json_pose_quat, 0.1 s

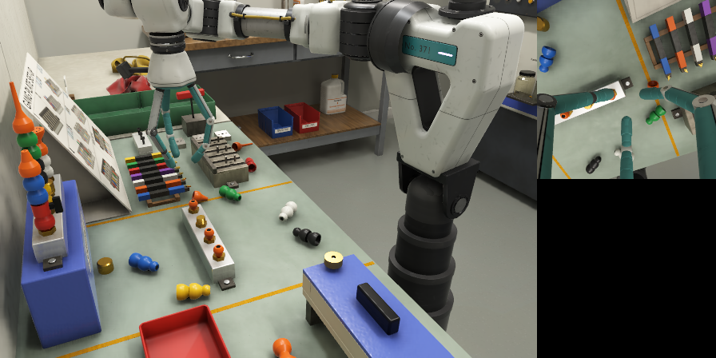R 459 -239 136, 0 0 -100, -87 -50 0, 39, tips 0 -26 199, 23 13 199, -23 13 199. Base. Camera 708 541 510, -44 -77 -47, -87 50 -1
{"arm": {"position": [0.459, -0.239, 0.136], "rotation": [0.000, 0.866, -0.500, -0.001], "gripper": 0.039, "thumb": [0.000, -0.026, 0.199], "index": [0.023, 0.013, 0.199], "middle": [-0.023, 0.013, 0.199]}, "base": [0.000, 0.000, 0.000]}

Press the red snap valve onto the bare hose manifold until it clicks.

{"arm": {"position": [0.456, -0.238, 0.137], "rotation": [-0.001, 0.866, -0.500, 0.002], "gripper": 0.040, "index": [0.023, 0.014, 0.199]}, "base": [-0.033, 0.013, 0.000]}
